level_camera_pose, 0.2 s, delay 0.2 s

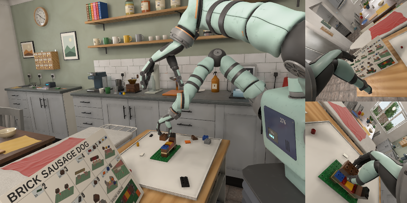R 37 407 1026, 0 100 1, -89 0 46, 26, tips 12 18 104, 20 57 105, 5 58 105. L 24 86 589, 0 100 0, 100 0 -3, 81, tips 13 10 103, 18 -89 104, 3 -90 105. Base. Camera 1385, -1 22 98, 100 6 0
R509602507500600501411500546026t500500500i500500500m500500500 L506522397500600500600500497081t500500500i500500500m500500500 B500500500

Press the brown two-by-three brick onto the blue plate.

R509608506500600500411500546011t503518496i499491497m500492497 L506521398500600500600500497081
